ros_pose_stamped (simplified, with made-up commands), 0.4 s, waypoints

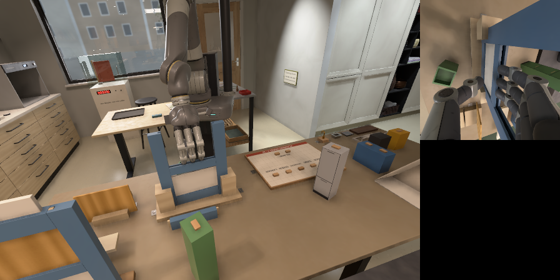R 512 70 199, 29 13 -95, 86 39 31, 26, tips 0 -25 175, 30 24 178, 0 24 178, -30 24 178. Base. Camera 1052 260 554, -86 -19 -47, -16 98 -9
pose: {position: {x: 0.5122, y: 0.0699, z: 0.1986}, orientation: {x: 0.535, y: 0.830, z: 0.134, w: 0.086}}
gripper: {position: 0.0260}
thumb: {thumb_x: 0.0000, thumb_y: -0.0252, thumb_z: 0.1753}
index: {index_x: 0.0303, index_y: 0.0243, index_z: 0.1777}
middle: {middle_x: 0.0000, middle_y: 0.0241, middle_z: 0.1778}
ring: {ring_x: -0.0303, ring_y: 0.0239, ring_z: 0.1777}
base: {forward: 0.0000, left: 0.0000, turn_left: 0.000}

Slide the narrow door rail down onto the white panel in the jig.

pose: {position: {x: 0.5122, y: 0.0636, z: 0.1643}, orientation: {x: 0.540, y: 0.829, z: 0.123, w: 0.076}}
gripper: {position: 0.0263}
thumb: {thumb_x: 0.0000, thumb_y: -0.0251, thumb_z: 0.1754}
index: {index_x: 0.0303, index_y: 0.0241, index_z: 0.1780}
middle: {middle_x: 0.0000, middle_y: 0.0238, middle_z: 0.1784}
ring: {ring_x: -0.0303, ring_y: 0.0239, ring_z: 0.1781}
base: {forward: 0.0001, left: 0.0000, turn_left: 0.000}
